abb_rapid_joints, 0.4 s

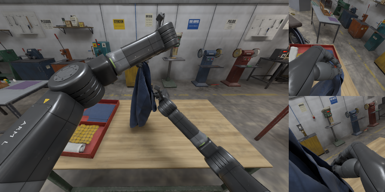R joints 49 18 -42 98 -7 -67 110, 652 -83 1144, 71 51 -48, 66 -72 21, 0, tips 14 43 124, 21 50 126, 3 47 125, -13 47 122, -28 49 109. L joints 111 -6 -78 53 36 -108 145, 637 7 1380, 80 -9 -59, -10 -100 2, 0, tips 15 -45 125, 20 -59 126, 2 -49 126, -13 -47 121, -28 -49 109. Torso joints 383. Base. Camera 84 -2 1496, 84 -1 -54, -1 -100 0
T_ROB_R: MoveAbsJ [48.5,18.2,-42.3,97.5,-7.4,-67.2,110.1], vmax, fine, tool0;
T_ROB_R: g_MoveTo 0.0;
T_ROB_R: Set_thumb [14.4,42.8,124.3];
T_ROB_R: Set_index [21.4,50.2,125.6];
T_ROB_R: Set_middle [3.3,46.8,125.1];
T_ROB_R: Set_ring [-12.9,47.2,121.7];
T_ROB_R: Set_little [-27.6,49.0,109.4];
T_ROB_L: MoveAbsJ [110.6,-6.4,-78.1,52.6,36.1,-107.7,144.6], vmax, fine, tool0;
T_ROB_L: g_MoveTo 0.0;
T_ROB_L: Set_thumb [14.9,-45.3,124.6];
T_ROB_L: Set_index [19.9,-59.0,126.1];
T_ROB_L: Set_middle [1.6,-49.5,125.6];
T_ROB_L: Set_ring [-12.7,-46.7,121.3];
T_ROB_L: Set_little [-27.5,-49.2,109.1];
Set_torso [383.0];
Set_base [0.0,0.0,0.0];

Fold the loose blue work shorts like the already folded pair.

T_ROB_R: MoveAbsJ [50.6,24.3,-46.1,99.9,-4.5,-60.3,101.2], vmax, fine, tool0;
T_ROB_R: Set_thumb [21.6,83.9,98.4];
T_ROB_R: Set_index [18.2,25.2,112.9];
T_ROB_R: Set_middle [5.2,35.5,118.2];
T_ROB_R: Set_ring [-12.8,48.0,121.7];
T_ROB_R: Set_little [-27.6,48.9,109.4];
T_ROB_L: MoveAbsJ [112.3,-4.2,-82.2,55.6,40.3,-106.4,143.3], vmax, fine, tool0;
T_ROB_L: Set_thumb [20.7,-87.0,99.2];
T_ROB_L: Set_index [19.8,-33.0,114.2];
T_ROB_L: Set_middle [5.4,-37.2,118.9];
T_ROB_L: Set_little [-27.8,-49.8,109.0];
Set_base [-0.1,0.1,0.0];
